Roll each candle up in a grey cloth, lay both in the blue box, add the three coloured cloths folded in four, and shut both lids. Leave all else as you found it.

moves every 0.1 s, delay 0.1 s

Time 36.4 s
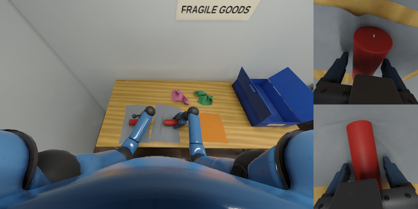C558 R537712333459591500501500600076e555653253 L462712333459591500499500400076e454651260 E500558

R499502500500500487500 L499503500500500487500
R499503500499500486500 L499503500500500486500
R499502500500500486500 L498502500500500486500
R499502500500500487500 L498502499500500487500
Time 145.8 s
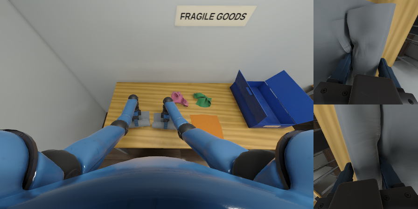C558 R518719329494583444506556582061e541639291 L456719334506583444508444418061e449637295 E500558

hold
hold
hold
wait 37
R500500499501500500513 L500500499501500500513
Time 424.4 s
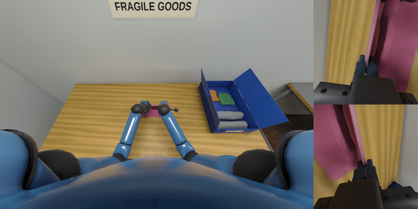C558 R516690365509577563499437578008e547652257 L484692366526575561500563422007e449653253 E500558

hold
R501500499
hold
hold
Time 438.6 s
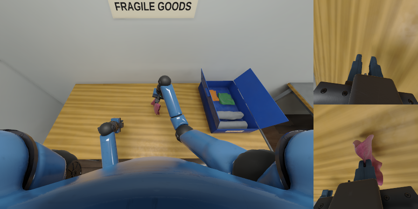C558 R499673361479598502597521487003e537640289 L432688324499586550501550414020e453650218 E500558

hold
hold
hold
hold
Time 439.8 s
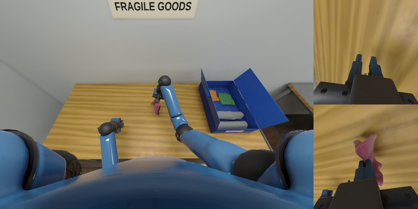C558 R499672361479598502597521487003e537640289 L432688324499586550501550414020e453650218 E500558

R506477500503507510500
R508472499504509512500
R508470499504509513500
R507470500504509514500
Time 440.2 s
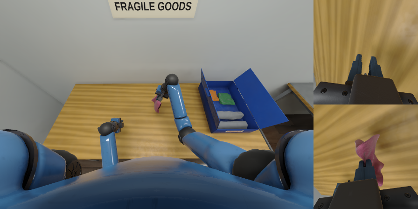C558 R502662361464593510590537478003e541642286 L432688324499586550500550414020e453650218 E500558

R507470501504509514500
R508469501504509513500
R509468501505509513500
R510466501505509513500
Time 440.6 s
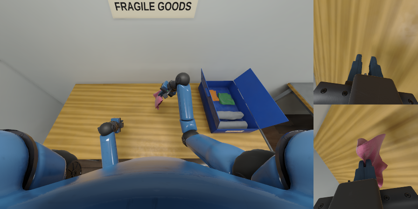C558 R505648362449583522577556469003e546644283 L432688324500586550501550414020e453650218 E500558

R513463500505510512500
R515460500506510511500
R516459500507510511500
R516458500507510510500
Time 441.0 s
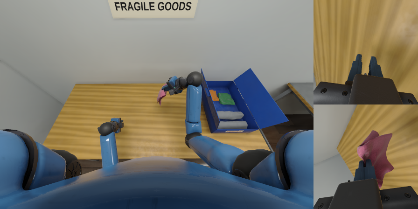C558 R511632362439570537561571464003e550645282 L432688324499586551500551414020e453650218 E500558

R517457501507510510500
R517458501506509510500
R514467500505507508500
R509478500504505506500
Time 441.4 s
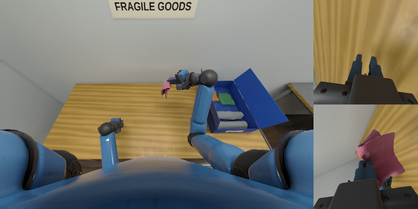C558 R519613362437557553544582464003e554644283 L432688324499586551500551414020e453650218 E500558

R504488500502503503500
hold
hold
hold
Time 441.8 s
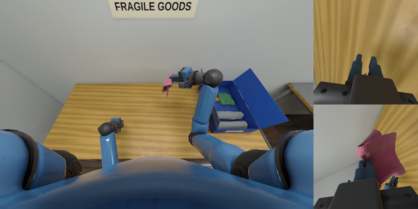C558 R520609362437553556540585465003e555644284 L432688324499586551501551414020e453650218 E500558

hold
B500496500
B499490500
L501499500 B499482500
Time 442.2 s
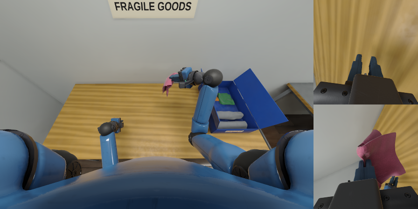C558 R521609362437553556540585465003e556644284 L433688324500586550501550414020e453650218 E500558

B499474500
B498467500
B498462500
B498457500
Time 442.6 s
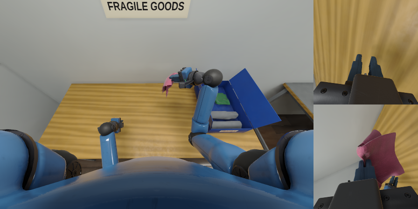C558 R520609362437553556540585465003e554644284 L432688324500586550501550414020e451650218 E500558

B497452500
B497449500
B497446500
B497444500
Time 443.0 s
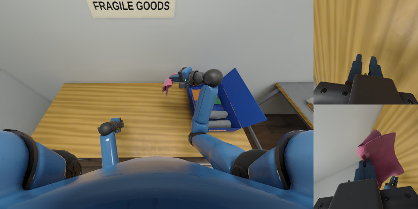C558 R520609362437553556540585465003e553644284 L432688324500586551501551414020e450650218 E500558

B496442500
B496442500
B497442500
B497445500
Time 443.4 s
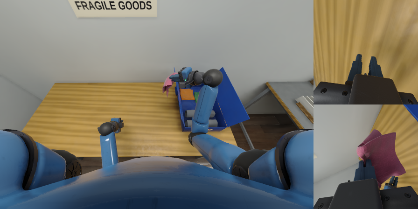C558 R520609362437553556540585465003e552644284 L432688324499586550500550414020e449650218 E500558

B497448500
B497451500
B498455500
B498461500
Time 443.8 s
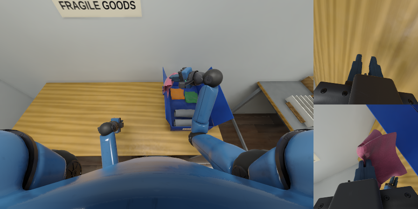C558 R520609362437553556540585465003e553644284 L432688324499586550500550414020e450650218 E500558

B498467500
B498473500
B499479500
B499487500
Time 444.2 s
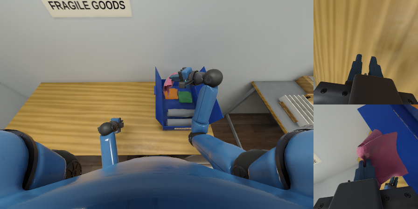C558 R520609362436553556540585465003e553644284 L432688324499586550500550414020e451650218 E500558

B500494500
hold
hold
hold
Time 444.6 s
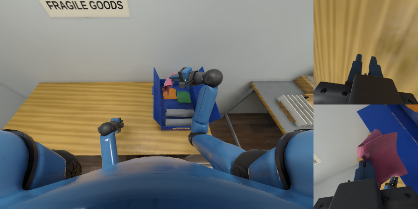C558 R520609362437553556540585465003e555644284 L432688324499586551500551414020e452650218 E500558

hold
hold
hold
hold
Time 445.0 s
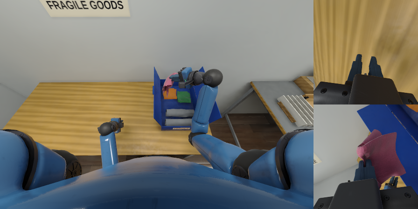C558 R520609362437553556540585465003e555644284 L432688324499586551500551414020e452650218 E500558

hold
hold
hold
hold
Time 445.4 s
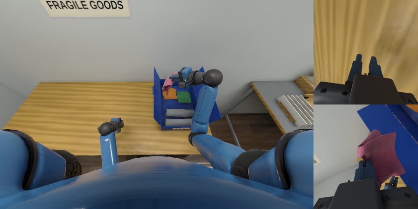C558 R520609362437553556540585465003e556644284 L432688324499586550501550414020e453650218 E500558

hold
hold
hold
hold
R500507503499497498500
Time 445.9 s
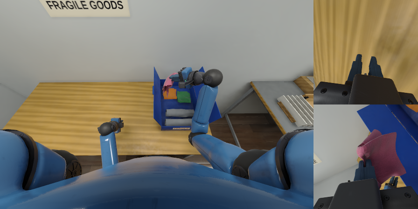C558 R520609362437553556540585465003e555644284 L432688324499586550500550414020e453650218 E500558

R500516507498494496500
R501525512496491495500
R501531515495488494500
R501533515495487493500
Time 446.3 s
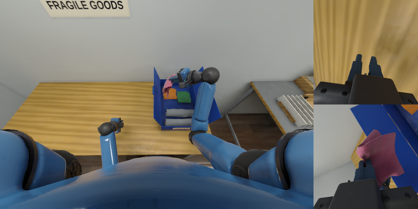C558 R520618366434559547549581466003e556643285 L432688324499586551500551414020e453650218 E500558

R501533514496487492500
R500533512496487491500
R499534511496487491500
R499534511497487491500
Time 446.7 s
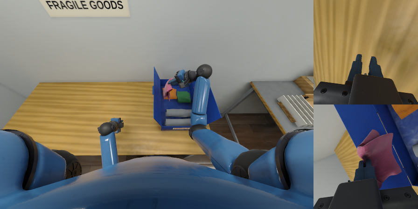C558 R520632372435570529564572473003e556640290 L432688324499586550500550414020e452650218 E500558

R499534511497487491500
R498534509497487491500
R498534508498487490500
R498535507499489489500
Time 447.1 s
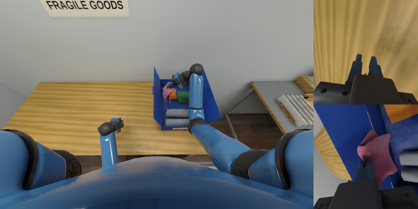C558 R520648376440579513578561484003e554637296 L432688324499586550500550414020e452650218 E500558

R496535505499490489500
R495535503499491489500
R495534502499491489500
R496527502500493492500
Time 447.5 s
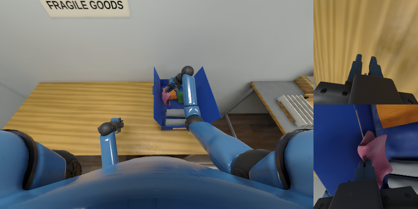C558 R518664379453588502588547496003e551634300 L432688324499586550501550414020e453650218 E500558

R498518501500496494500
R500509500
R500502500500499499500
hold
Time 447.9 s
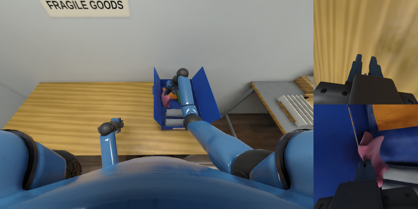C558 R517671379459591500591541501003e548633301 L432688324499586550501550414020e453650218 E500558

hold
hold
hold
hold
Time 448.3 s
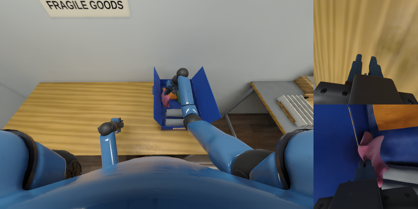C558 R517670379459591499591541501003e548633301 L432688324499586550501550414020e453650218 E500558

hold
hold
R500504501
R500510502
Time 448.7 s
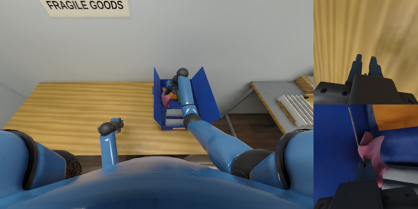C558 R517671379459591499591541501003e548633301 L432688324499586551500551414020e452650218 E500558

R501514503500501500500
R503516504
R508516503
R512513502
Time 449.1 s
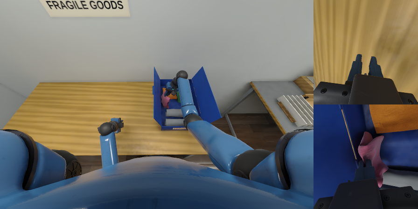C558 R518677381459591500591541501003e549632301 L432688324499586550501550414020e453650218 E500558

R515511500
R517510499
R517510498
R517510498
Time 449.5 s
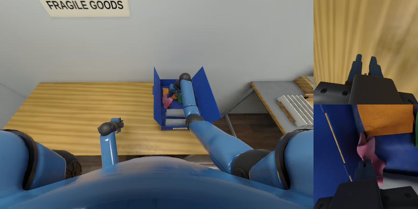C558 R525682381459591500591541500003e551633301 L432688324499586550500551414020e452650218 E500558

R517511498
R517512498
R516513497
R515514497
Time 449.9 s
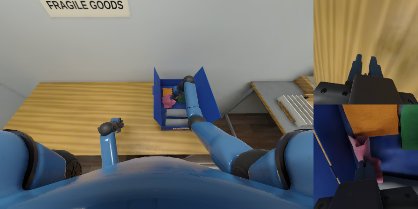C558 R532687380459591500591541501003e554634300 L432688324499586550501550414020e453650218 E500558

R515514497
R515513497
R515514497
R515514497
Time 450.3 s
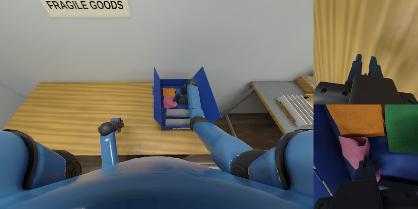C558 R539694379459591500591541501003e557634299 L432688324499586550501551414020e453650218 E500558

R515513497
R515513498
R516513499
R516512499
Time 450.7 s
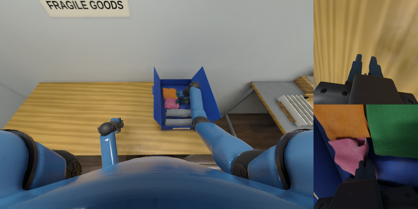C558 R545700378459591500591541500003e560634299 L432688324499586551500551414020e452650218 E500558

R513509499
R509505499
hold
R501501500
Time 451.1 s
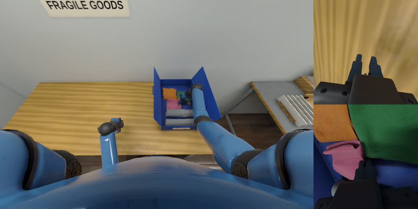C558 R550703377459591500591541500003e562633300 L432688324499586551500551414020e452650218 E500558

hold
hold
R502499500500500496509
R505499499500500493520
R506498499500500493500
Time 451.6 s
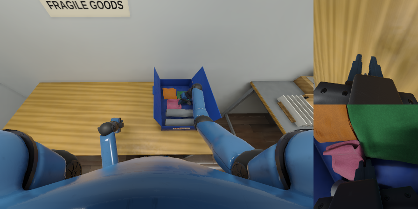C558 R551703377461592500592539500003e562633300 L432688324499586550500550414020e452650218 E500558

R506498498500500493500
R505498499500499493500
R506499499500499493500
R508500499500500492500
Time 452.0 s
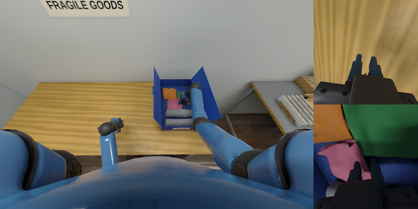C558 R553703377471596500596529501023e560635298 L432688324499586550500550414020e453650218 E500558

R510500498500500491500
R512499499500500492500
R512499499500500493500
R512499499500500494500
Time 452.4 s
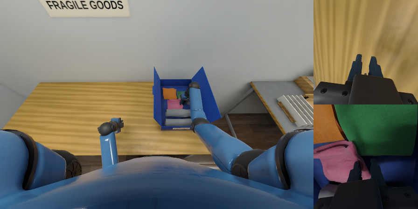C558 R558702376483599500598517501024e559636297 L432688324499586550501550414020e453650218 E500558

R511497500500500495500
R508486500
R503474500
R497464498500500502500
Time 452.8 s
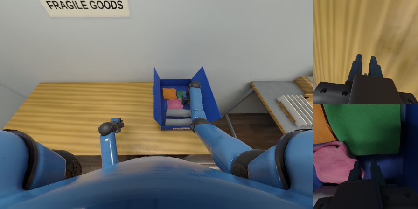C558 R562700376490599500599510501023e559636297 L432688324499586550500550414020e452650218 E500558

R493461497500500503500
R495474498
R498491499499500501500
hold
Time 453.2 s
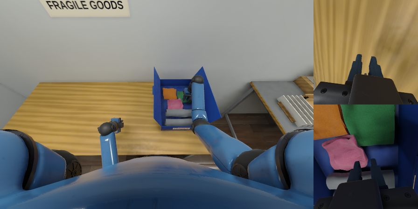C558 R560686376487599500599513501023e559636296 L432688324499586551501551414020e453650218 E500558

hold
hold
R497510495500500500477
R494521490501500499500
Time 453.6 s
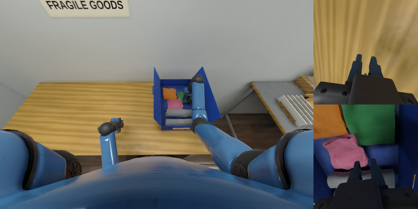C558 R560686375487599499599513501023e559636296 L432688324499586550500550414020e452650218 E500558

R493524487501500498500
R492522488500500498500
R493519492
R495516496
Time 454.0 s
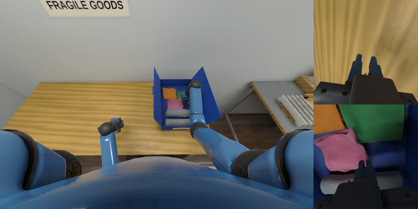C558 R557695371489599500599511501000e557640291 L432688324499586551501551414020e453650218 E500558

R495513498
R493512499
R491510499
R490507499
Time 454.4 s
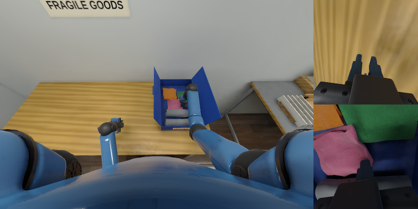C558 R555701370489599500599511501000e556641290 L432688324499586550500550414020e452650218 E500558

R490504500
R491500501
R492493501
R494487501
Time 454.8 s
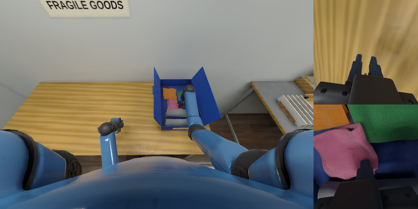C558 R551703370489599500599511501000e555641290 L432688324499586551501551414020e453650218 E500558

R500478504
R506469507500500502500
R515465510
R521467512500500502500
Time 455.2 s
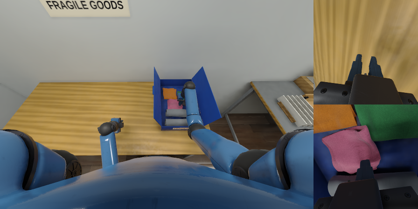C558 R550694371488599500599512501000e555640291 L432688324499586551501551414020e453650218 E500558

R515479508
R505493503
hold
hold
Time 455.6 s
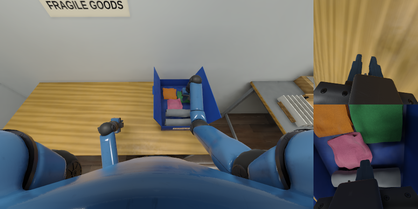C558 R556685375486599500599514501000e558637295 L432688324499586550500550414020e452650218 E500558

R501495498502500500510 L501498501500498497506
R503491498504501500500 L502497504499495493500
R505487497506501499500 L503495506498493489500
R506483497508501499500 L504494506498491486500
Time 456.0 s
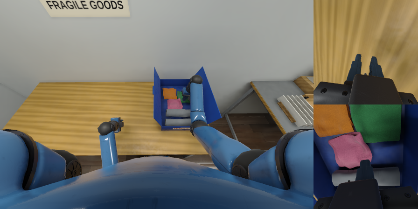C558 R557683374486599503599514501005e558638294 L433687325502587550506550414026e453650219 E500558

R506482496508501499500 L504494507499491485500
R506482496508501499500 L504494507499491485500
R506482497508501499500 L503494507498490485500
R507481497509501499500 L503494508498490486500
